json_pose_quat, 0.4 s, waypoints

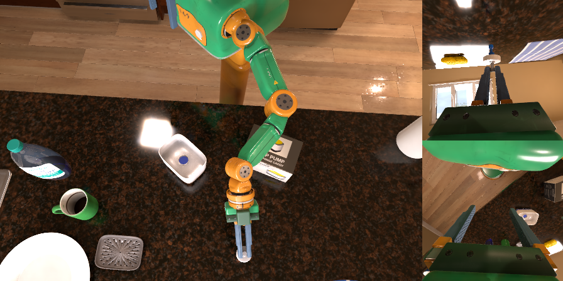R 228 13 1258, 0 0 -100, 0 100 0, 80. L 447 594 1018, 47 67 -57, -81 59 2, 11. Camera 534 564 1842, -26 -30 -92, -76 65 0
{"right": {"position": [0.228, 0.013, 1.258], "rotation": [0.001, 0.000, -1.000, 0.000], "gripper": 0.080}, "left": {"position": [0.447, 0.594, 1.018], "rotation": [0.407, -0.397, 0.793, 0.219], "gripper": 0.011}}

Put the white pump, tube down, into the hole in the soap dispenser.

{"right": {"position": [0.228, 0.012, 1.258], "rotation": [0.000, 0.000, -1.000, -0.001]}, "left": {"position": [0.432, 0.495, 1.070], "rotation": [0.388, -0.473, 0.749, 0.253], "gripper": 0.000}}
